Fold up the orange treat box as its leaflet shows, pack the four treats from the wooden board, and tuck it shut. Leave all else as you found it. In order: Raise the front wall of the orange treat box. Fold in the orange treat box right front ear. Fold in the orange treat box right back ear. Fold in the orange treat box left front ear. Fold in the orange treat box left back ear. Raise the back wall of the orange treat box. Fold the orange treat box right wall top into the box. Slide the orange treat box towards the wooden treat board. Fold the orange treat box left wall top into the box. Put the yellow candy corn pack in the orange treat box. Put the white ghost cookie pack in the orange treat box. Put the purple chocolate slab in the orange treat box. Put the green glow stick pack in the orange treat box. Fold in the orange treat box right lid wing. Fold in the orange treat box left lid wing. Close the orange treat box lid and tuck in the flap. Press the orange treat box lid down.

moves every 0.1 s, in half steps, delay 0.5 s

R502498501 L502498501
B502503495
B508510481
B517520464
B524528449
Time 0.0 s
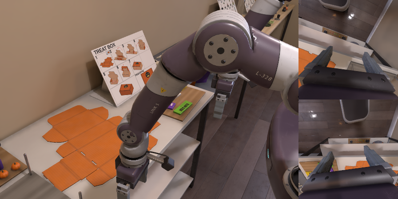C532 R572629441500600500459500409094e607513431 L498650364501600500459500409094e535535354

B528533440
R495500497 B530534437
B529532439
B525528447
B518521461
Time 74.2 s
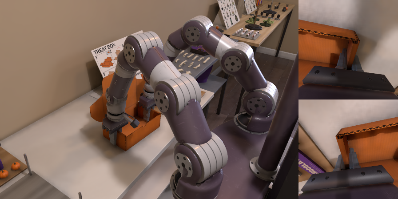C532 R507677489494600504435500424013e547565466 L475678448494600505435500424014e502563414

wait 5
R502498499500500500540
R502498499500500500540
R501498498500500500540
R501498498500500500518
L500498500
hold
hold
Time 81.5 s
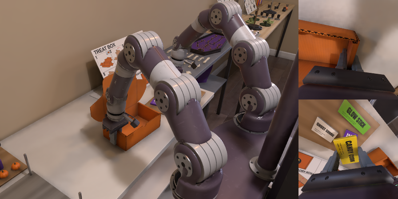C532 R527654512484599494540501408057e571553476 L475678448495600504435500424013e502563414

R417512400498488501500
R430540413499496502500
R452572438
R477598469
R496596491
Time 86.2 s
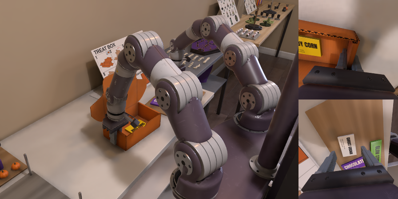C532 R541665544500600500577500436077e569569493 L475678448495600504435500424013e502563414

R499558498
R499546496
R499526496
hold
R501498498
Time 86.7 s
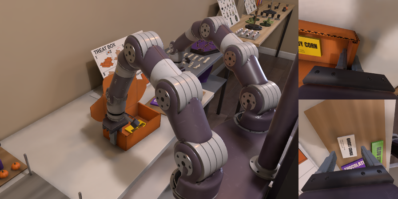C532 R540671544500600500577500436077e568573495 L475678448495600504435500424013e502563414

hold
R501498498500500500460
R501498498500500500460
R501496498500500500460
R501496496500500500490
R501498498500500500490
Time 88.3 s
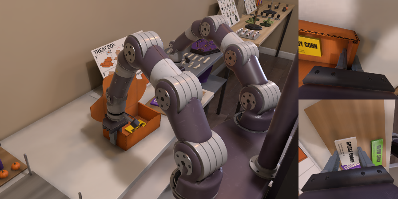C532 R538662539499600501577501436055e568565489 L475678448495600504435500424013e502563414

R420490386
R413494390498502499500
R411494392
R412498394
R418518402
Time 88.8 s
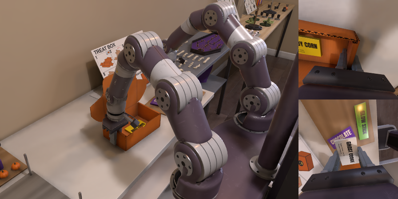C532 R524654507500600501576501435055e563553470 L475678448495600504435500424013e502563414

R429544415
R458576448
R487596480
R501584496
R502558499
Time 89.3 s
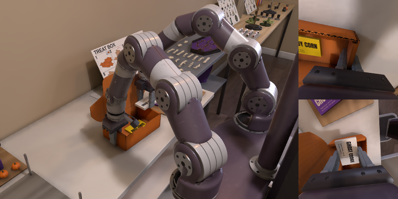C532 R500654480501600501576500434055e551556457 L475678448495600504435500424013e502563414

R502528499
hold
hold
hold
R502498499500500500516
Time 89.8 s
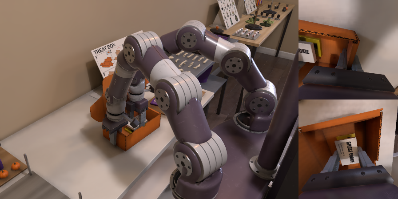C532 R494675473500600500576500435055e541568456 L475678448495600504435500424013e502563414

hold
hold
hold
R502490499
R502442499
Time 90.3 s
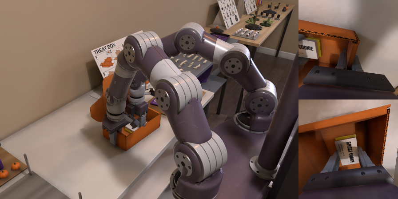C532 R494676473500600500576500435070e540569457 L475678448495600504435500424013e502563414

R506394502500502500500
R523388523500508500500
R544410547500520500500
R566450573500544500500
R579484591500566500500
R586502599499576498500
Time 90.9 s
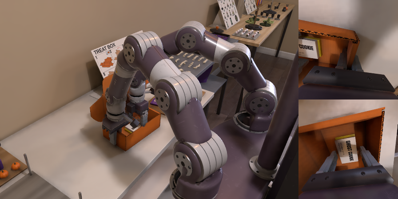C532 R495668473500600500576500434071e545561455 L475678448495600504434500424013e502563414

R585506601501578498500
R581512602501580498500
R570524603501580498500
R543548602501578498500
R516564595502574499500
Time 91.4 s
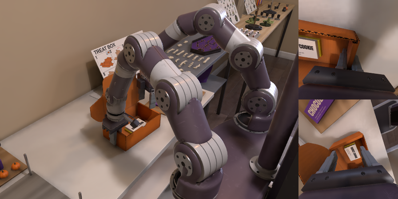C532 R510653490499600500546500411072e558553463 L475678448495600505434500424013e502563414

R505546559502546499500
R503516519502516499500
hold
hold
R500498500502500501500
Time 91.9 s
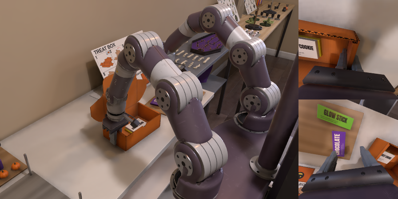C532 R526663519499600499469498405072e562561480 L475678448494600505435500424013e502563414

hold
R500514500
R501540498500498500500
R502556499
R502554501
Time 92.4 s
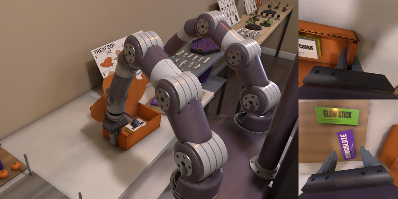C532 R527665522500600500462500407071e562563482 L475678448495600504435500424013e502563414

R502536499
R501514498
hold
hold
hold
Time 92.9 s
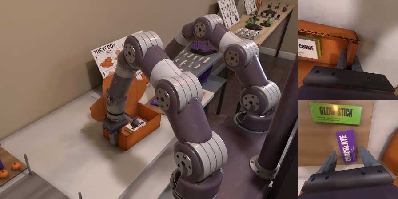C532 R527675523500600499463499407071e559570485 L475678448495600504434500424013e502563414

hold
R502498499500500500460
R502498499500500500460
R501498498500500500460
R501498498502500501490
R501498498502500501490
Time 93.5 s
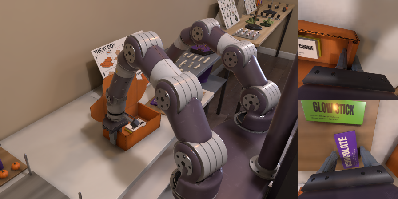C532 R527677523500600500463500407071e559571485 L475678448495600504435500424013e502563414

R501498498500500500490
R501470498500494500500
R501420496500486500500
R500394475500468500500
R501402440498444499500
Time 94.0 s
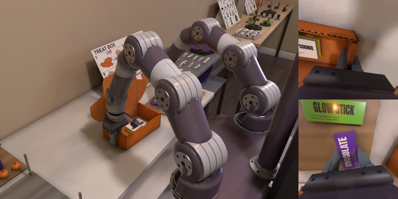C532 R527677523500600500463500407054e559571485 L475678448495600504435500424013e502563414

R485428413498428499500
R462456399498424499500
R440478397498422499500
R427490400498422499500
R420494403498422499500
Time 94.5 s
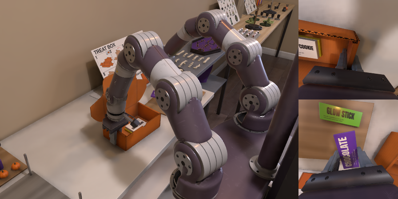C532 R527659517499600501487501401054e563558477 L475678448495600504435500424013e502563414

R418494402499422502500
R423506407499440502500
R430526413498472501500
R448554437498492501500
R475580469
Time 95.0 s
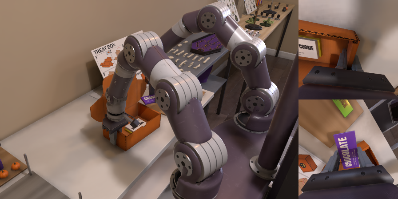C532 R510653491501600500555500417054e557553462 L475678448495600504434500425013e502563414

R494580490
R501562496
R502536499
R502514499
hold
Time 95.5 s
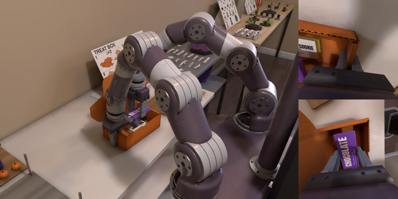C532 R494666473501600500576499435054e545562455 L475678448495600504434500425013e502563414

hold
R502498501500500500516
hold
hold
hold
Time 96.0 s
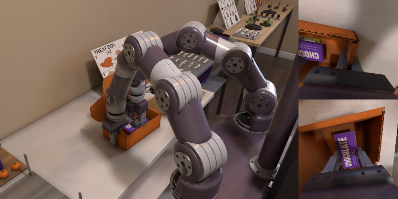C532 R494673473500600500576500435054e541567456 L475678448495600504435500424013e502563414

R502490499
R503440497
R510392501
R544396522
R581430546
R607468563501498498500
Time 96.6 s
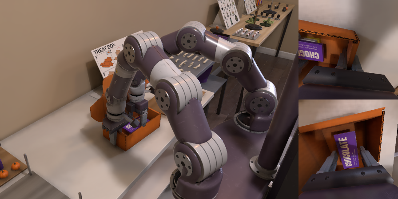C532 R495671473500600500576500434070e542567456 L475678448495600505434500424013e502563414

R620494571501496498500
R624504572501494498500
R623508574501494498500
R615520580501494498500
R605536588
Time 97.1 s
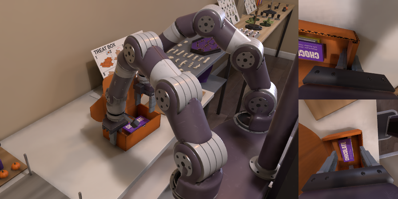C532 R509653481499600500576501435070e557551457 L475678448495600504435500424013e502563414

R595550593501496498500
R584552590502494499500
R554534555
R520510518
R504498501502500499500
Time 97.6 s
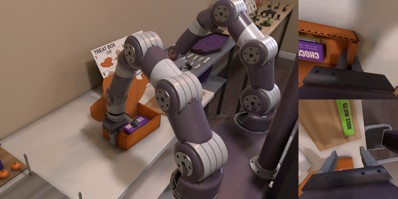C532 R540658502499600499579500439070e572549468 L475678448495600504435500424013e502563414

hold
R501498498
hold
hold
hold
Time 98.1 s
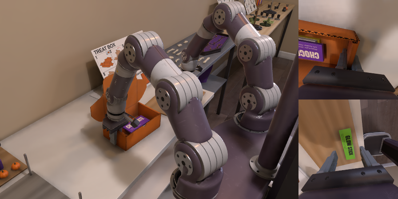C532 R552665515499600500581500441070e575554478 L475678448495600504435500424013e502563414

R499498498
hold
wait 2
R502498499500500500487
hold
hold
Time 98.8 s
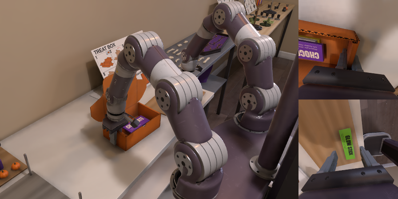C532 R551665515500600500580500441070e575554477 L475678448495600504435500424013e502563414

hold
R501512498
R501540498
R501556498
R501554498
R501536498
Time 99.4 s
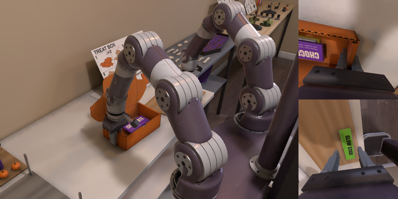C532 R551665515500600500580500441057e575554478 L475678448495600504435500424013e502563414

R501514498
hold
R501498498
hold
R501498498500500500460
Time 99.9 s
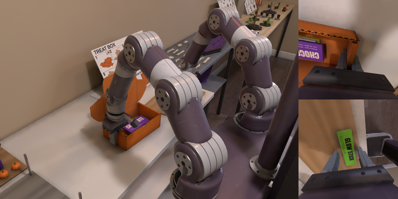C532 R551677515500600499580500441057e572561483 L475678448495600504434500425013e502563414

R501498498500500500460
R501498498500500500460
R501498498500500500490
R501498498500500500490
R501498498500500500490
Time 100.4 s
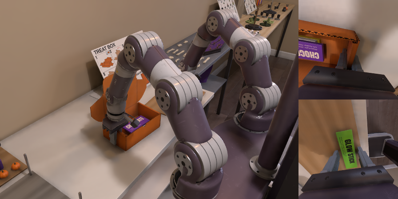C532 R551677515500600500580500441051e572562483 L475678448495600504435500424013e502563414

R501468496
R497416495
R482394475500502500500
R455410443500504500500
R430438420500506500500
R414458409
R404474411498504499500
